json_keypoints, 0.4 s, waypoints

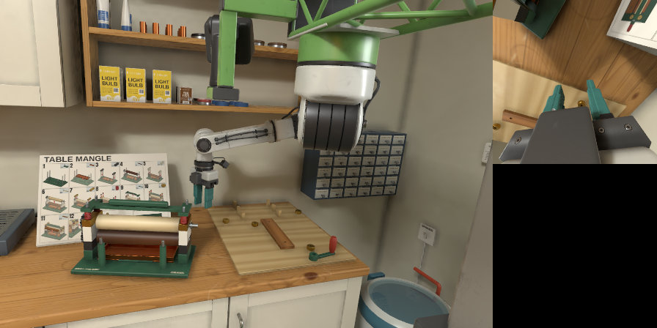R 823 179 1026, 0 0 -100, 80 60 0, 42. Base. Camera -210 300 1423, 94 -25 -23, -24 -97 6
{"arm": {"points": [823.2, 178.6, 1146.0, 798.0, 160.5, 1026.1, 847.6, 197.4, 1026.0]}, "base": [0.0, 0.0, 0.000]}

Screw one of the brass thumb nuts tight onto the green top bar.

{"arm": {"points": [896.1, 79.1, 1077.2, 881.9, 51.8, 957.2, 910.6, 106.6, 957.3]}, "base": [0.0, -0.1, 0.000]}
